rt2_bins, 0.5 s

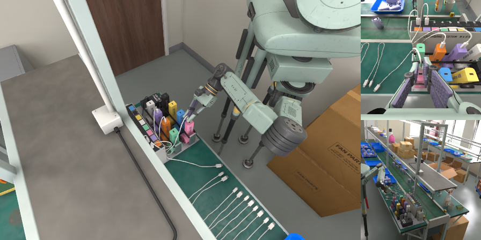R 311 -428 217, 47 -55 -70, -76 -65 0, 11. Base. Camera 831 -431 928, -57 -4 -82, -8 100 0

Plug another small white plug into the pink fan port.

0 126 131 125 125 130 130 255 128 128 128
